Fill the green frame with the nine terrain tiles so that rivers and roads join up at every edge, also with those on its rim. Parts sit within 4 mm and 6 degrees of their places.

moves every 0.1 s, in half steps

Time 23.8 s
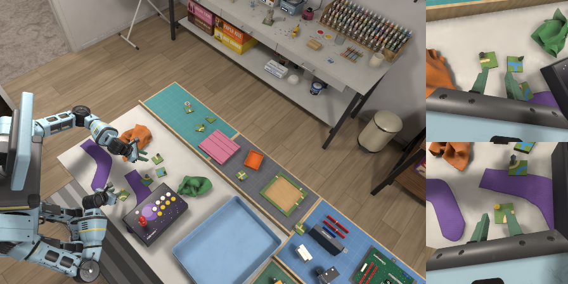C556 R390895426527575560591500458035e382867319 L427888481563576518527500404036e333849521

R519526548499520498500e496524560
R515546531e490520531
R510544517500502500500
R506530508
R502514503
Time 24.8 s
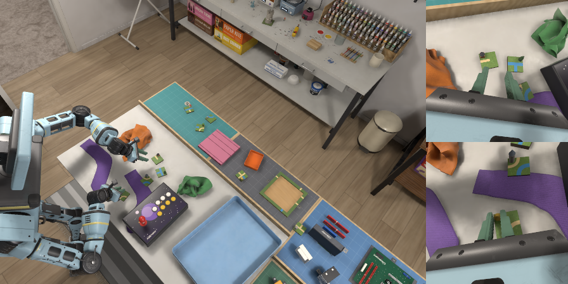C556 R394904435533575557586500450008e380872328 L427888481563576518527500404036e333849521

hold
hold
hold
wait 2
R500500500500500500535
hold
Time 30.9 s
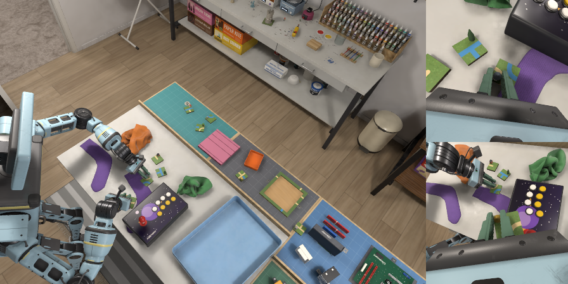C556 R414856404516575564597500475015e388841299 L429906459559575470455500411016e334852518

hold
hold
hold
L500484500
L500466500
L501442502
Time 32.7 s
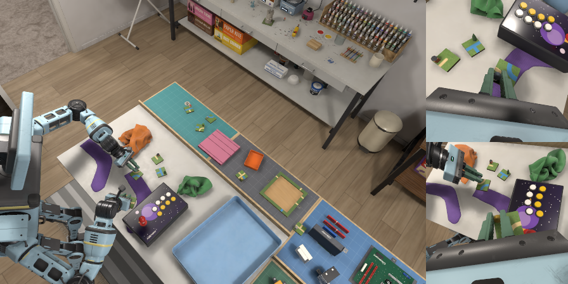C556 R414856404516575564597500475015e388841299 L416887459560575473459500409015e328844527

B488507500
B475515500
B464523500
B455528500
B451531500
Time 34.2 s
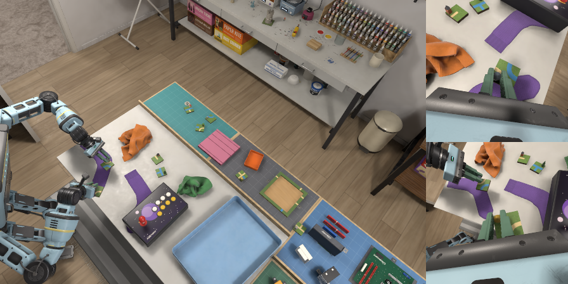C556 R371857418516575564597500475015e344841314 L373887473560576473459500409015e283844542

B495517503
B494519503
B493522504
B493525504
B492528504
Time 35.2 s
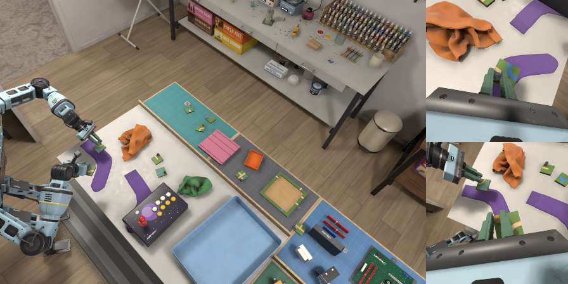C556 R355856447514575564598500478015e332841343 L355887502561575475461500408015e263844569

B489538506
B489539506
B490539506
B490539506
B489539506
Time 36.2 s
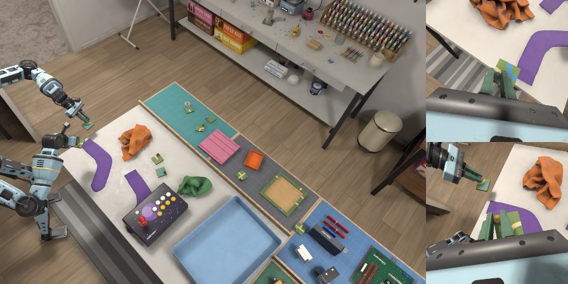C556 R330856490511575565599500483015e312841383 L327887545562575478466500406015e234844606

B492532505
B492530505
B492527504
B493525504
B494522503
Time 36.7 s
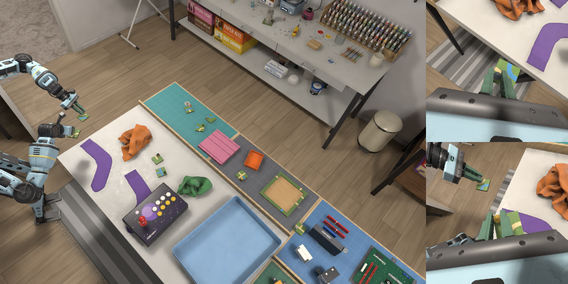C556 R320856506510575565599500485015e304841398 L316887561562575479468500405015e222844619

B495519503
B496516503
B497513502
B498509501
B498506501
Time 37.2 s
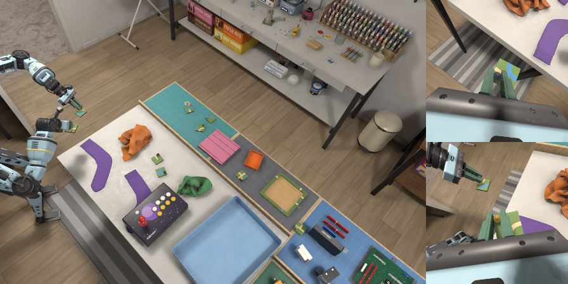C556 R315856513510575565599500486015e300841406 L311887568562575479468500405015e216844626

hold
B502502500
B506503500
B510506500
B514508499
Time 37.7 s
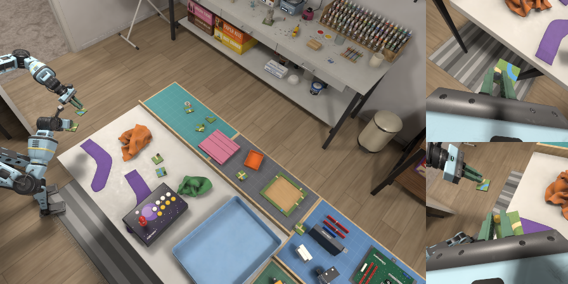C556 R316856516509575565599500486015e301841409 L312887571562575480469500405015e217844629

B518511498
B522514498
B526516499
B530518499
B534521498
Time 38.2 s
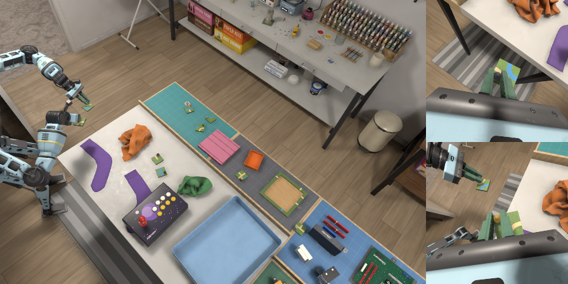C556 R325856527510575565599500485015e310841420 L321887582562575479468500405015e227844640

B537523497
B540525497
B544526498
B547528498
B550530497
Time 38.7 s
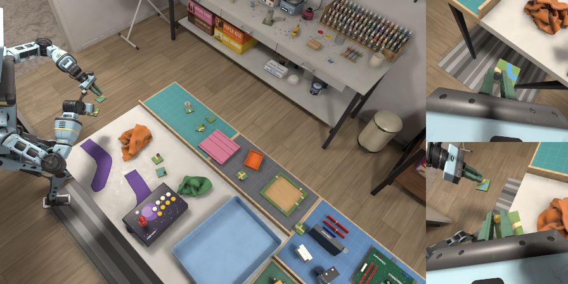C556 R340856544510575565599500484015e325841439 L336887599562575479467500406015e244844661

B553532496
B555533496
B557534497
B559536497
B560537496
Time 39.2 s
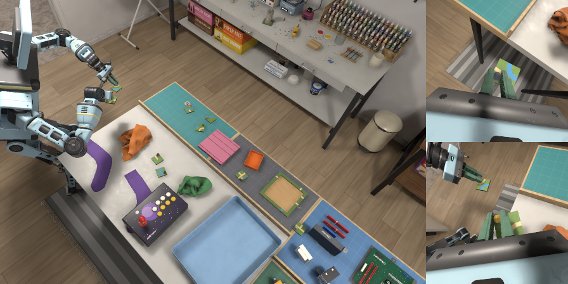C556 R361856569511575565599500483015e346841466 L358887624562575478466500406015e267844688

B562538496
B563538496
B564538496
B564539496
B564539497
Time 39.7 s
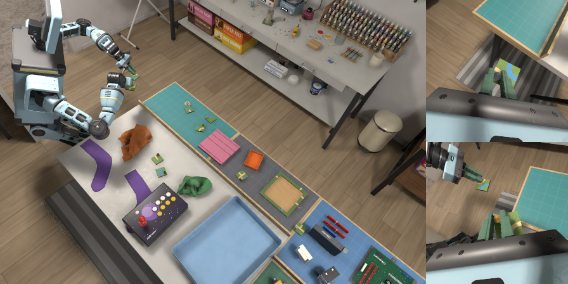C556 R389856601512575565598500481015e369841495 L387887656561576477464500407015e295844719

B565539496
B565539496
B564539496
B563538496
B562538496
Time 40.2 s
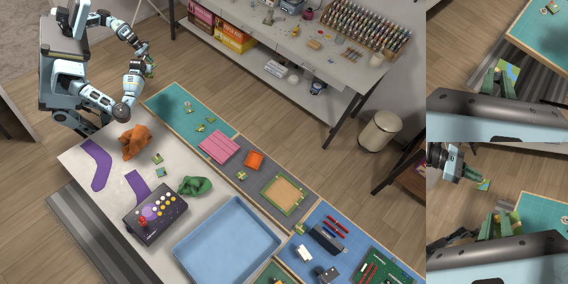C556 R416856631513575564598500480015e394841524 L414887686561575476463500407015e323844749

B561537497
B559536497
B557534496
B555533496
B553532497
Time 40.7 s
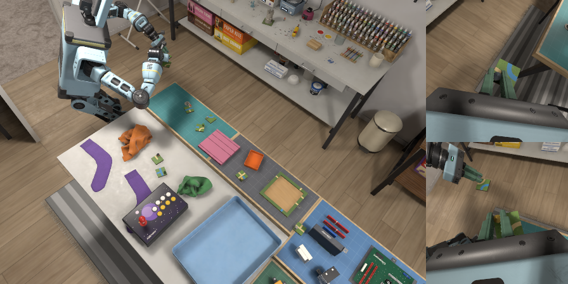C556 R438856655514575564598500479015e417841551 L437887710561575475462500408015e349844777

B550531497
B548529497
B545527497
B541525498
B538523498
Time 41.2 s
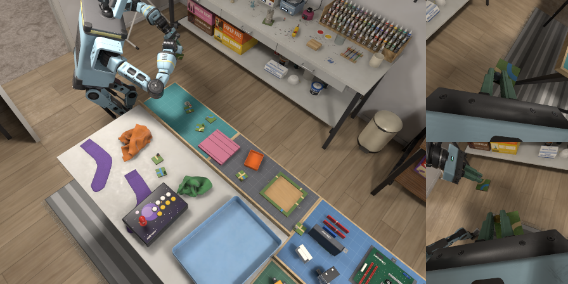C556 R460857678515575564597500478015e436841572 L460887733560576474461500408015e369844798

B534521498
B531518498
B527516498
B523514499
B519512499
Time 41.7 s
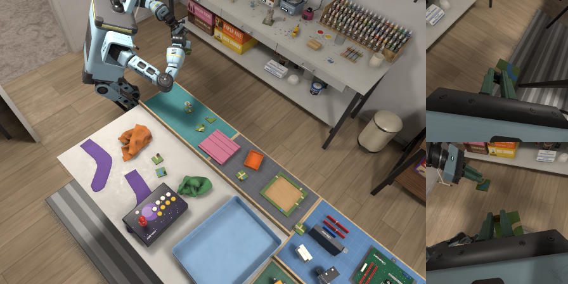C556 R472857691515575564597500477015e448841585 L473887746560576474460500408015e383844812

B515509499
B511506499
B506504500
hold
hold
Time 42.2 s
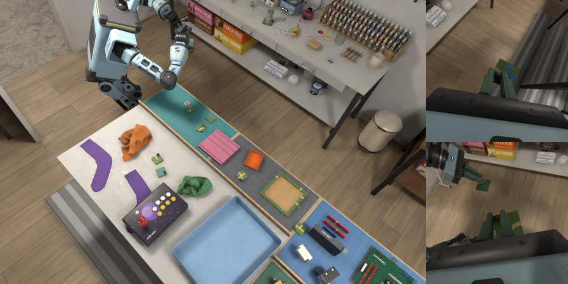C556 R476857695515575564597500477015e451841590 L477887750560576474460500408015e387844816

hold
hold
hold
hold
hold
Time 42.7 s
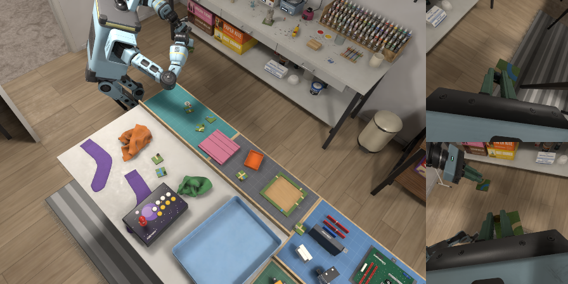C556 R476856695515575564597500477015e451841589 L476887750560575474460500408015e387844816

hold
B501501499
B504503495
B509505489
B514508484
B519511479
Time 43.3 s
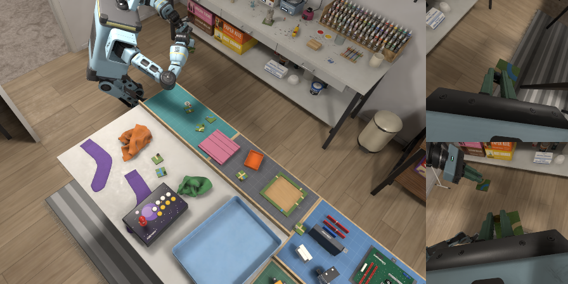C556 R479856694517575564597500474015e451841590 L481887749560575472458500409015e393844818

B524514474
B528516469
B532518464
B535520460
B539522455
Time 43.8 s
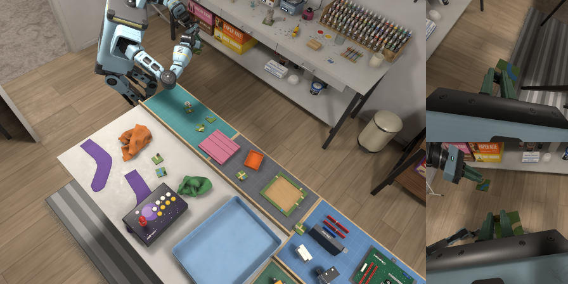C556 R492856691525575561593500463015e452841591 L501887746556575465447500415015e422844825

B543525451
B548527447
B551528444
B553529441
B556530438
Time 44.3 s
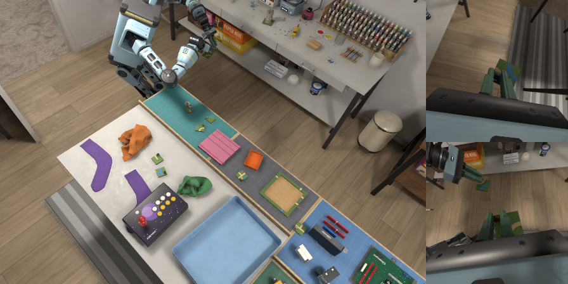C556 R512856683536575555583500445015e453841592 L532887735547575455431500428015e470844828

B559531435
B561532432
B563533430
B564534429
B565535428
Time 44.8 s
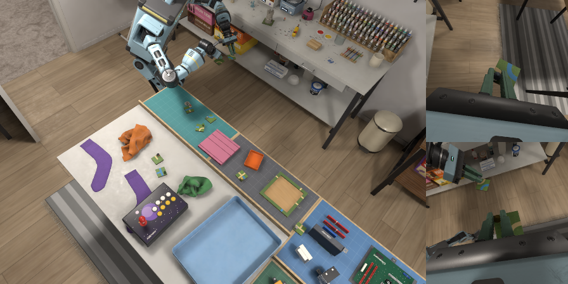C556 R535856666549575544567500425015e454841594 L567887711534575444415500448015e531844817

B566535427
B567535426
B566535426
B566535427
B565534428
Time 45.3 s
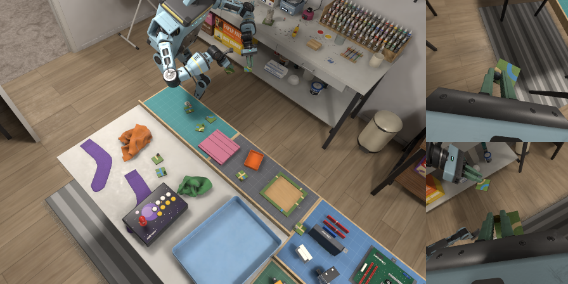C556 R554856643559575529544500410015e456841595 L597887678518575437404500473015e591844789

B565534428
B563534429
B561533432
B560532434
B558531436
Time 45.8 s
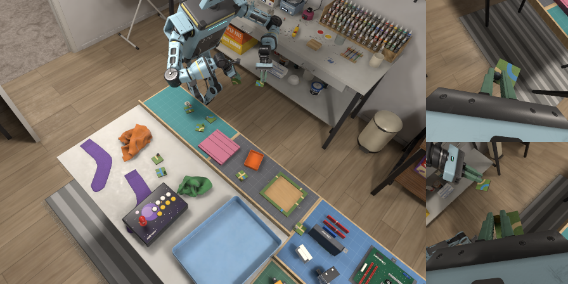C556 R565856617565575512519500402015e459841596 L615887639501575434400500499015e639844748

B555529439
B551528442
B548527446
B545525450
B541523454
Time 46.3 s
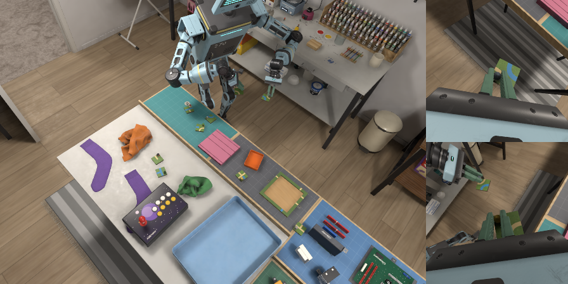C556 R569856594566575499498500400015e460841596 L623887605487575436402500520015e669844706

B538521458
B534519462
B529517467
B524515472
B520512477
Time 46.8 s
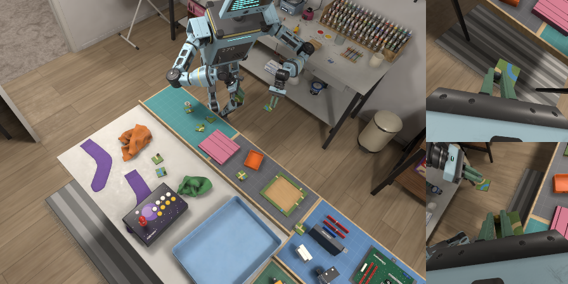C556 R569857579565575490484500401015e462841596 L624887582478576438406500533015e683844677

B516509482
B511507487
B507504492
hold
B504503497
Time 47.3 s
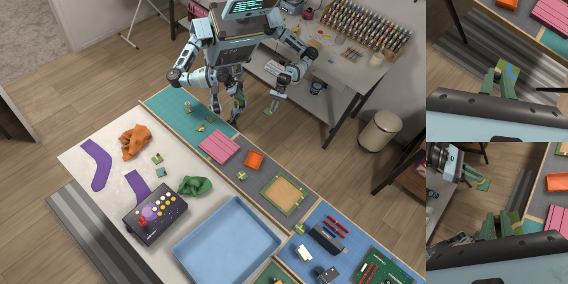C556 R568856574564575487480500402015e462841595 L623887575476575439407500537015e687844667

B509507493
B516511488
B522515484
B528519480
B533522476
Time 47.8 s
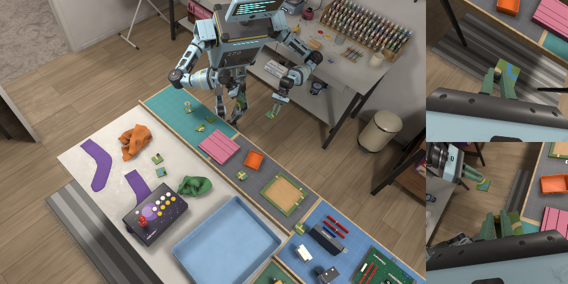C556 R571856567564575484475500403015e466841593 L626887566473575440409500541015e694844654

B538525472
B542527469
B546530466
B549532464
B552534461
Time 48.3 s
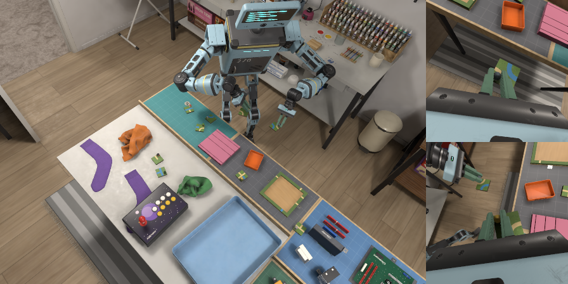C556 R576856548561575476464500407015e475841587 L631887540466575444415500552015e709844620

B554535460
B556536459
B557536459
B557536458
B556536459
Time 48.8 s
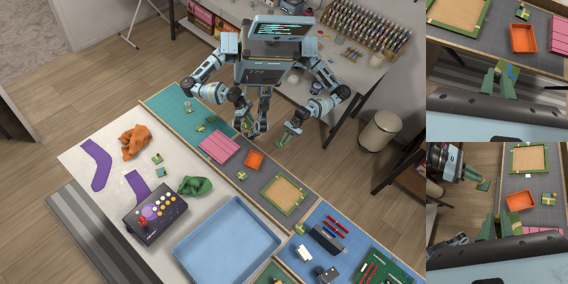C556 R580856523557575467450500413015e486841576 L632887506458575450424500564015e721844573

B554535460
B553534461
B551533463
B547530466
B543528468
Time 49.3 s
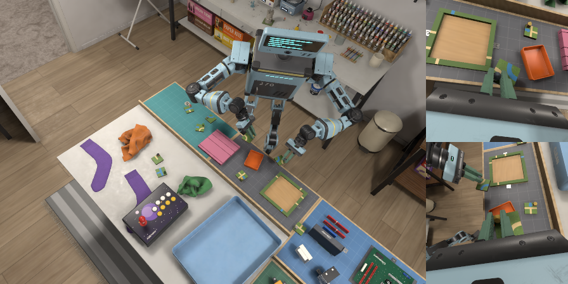C556 R580856501552575460439500421015e494841565 L630887478452576456433500574015e727844529

B538525471
B534523475
B529519479
B523516482
B517512487
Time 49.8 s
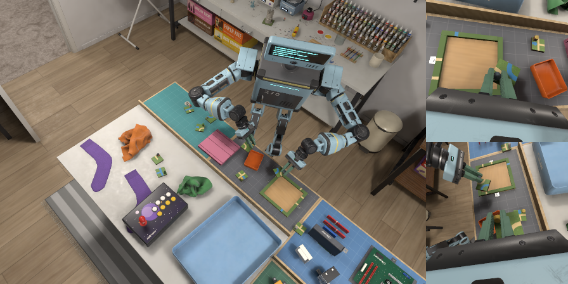C556 R577857484548575455431500427015e498841558 L625887456447576461441500580015e727844501

B512508491
hold
hold
hold
hold
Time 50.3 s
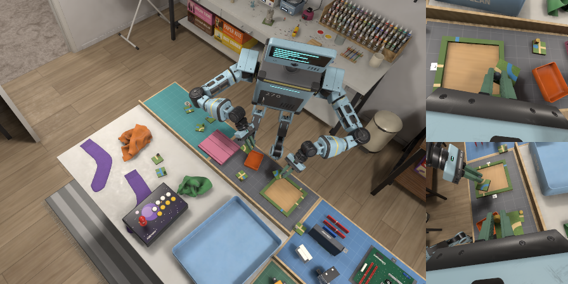C556 R577856482547575454430500428015e499841557 L624887453447575462442500581015e727844496

hold
hold
hold
hold
R536520484 L535500477500492500500
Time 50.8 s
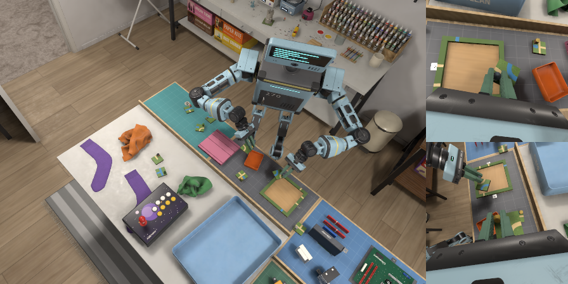C556 R577856482547575454430500428015e499841557 L624887453447575462442500581015e727844496

R570542467 L571500455500484500500
R589552459 L588502445500482500500
R585550461 L587500446500482500500
R582550464 L586500448500482500500e542480521
R581550462498500501500 L585500447500480500500e537478521
